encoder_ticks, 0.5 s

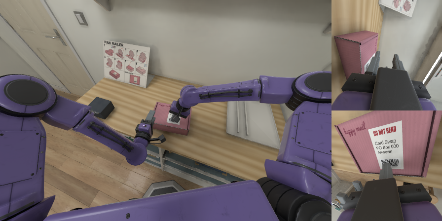R joints 117 42 53 114 -61 -56 98, 472 -101 914, 12 28 -95, -34 -89 -31, 0. L joints 117 10 38 133 -35 105 19, 470 13 966, 93 -34 -15, 14 -6 99, 38. Torso joints 739. Base. Head -8 52. Camera 123 -10 1448, 61 -8 -79, -14 -99 0
3379,2523,2649,3346,1351,1409,3163,0,3378,2160,2475,3557,1653,3237,2263,38,739,0,0,2048,1958,2640

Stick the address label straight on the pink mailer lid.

3359,2514,2637,3337,1327,1436,3157,0,3377,2161,2475,3555,1655,3234,2264,38,739,0,0,2048,1958,2640
